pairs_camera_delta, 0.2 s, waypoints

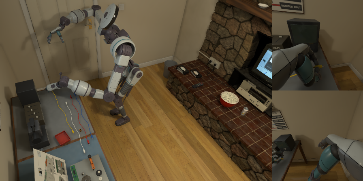R -873 -532 2119, 6 99 15, -98 9 -18, 119, tips 21 -14 152, 30 130 154, 6 130 154. L -857 -11 1978, -35 25 90, 85 -31 42, 0, tips 24 -41 133, 28 -68 135, 9 -55 82. Base. Camera 2218, 7 -73 -68

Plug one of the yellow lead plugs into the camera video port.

R: position x=+0 y=+0 z=+0 rotation rx=-0.6 ry=+0.4 rz=-0.2 thumb thumb_x=+0 thumb_y=+0 thumb_z=+0 index index_x=+0 index_y=+0 index_z=+0 middle middle_x=+0 middle_y=+0 middle_z=+0 | L: position x=+0 y=-4 z=-4 rotation rx=+0.0 ry=-0.4 rz=-0.1 grip=+1 thumb thumb_x=+0 thumb_y=-4 thumb_z=-1 index index_x=+0 index_y=+4 index_z=-2 middle middle_x=+0 middle_y=+1 middle_z=+1 | base forward=+0 left=+0 turn_left=+0.1
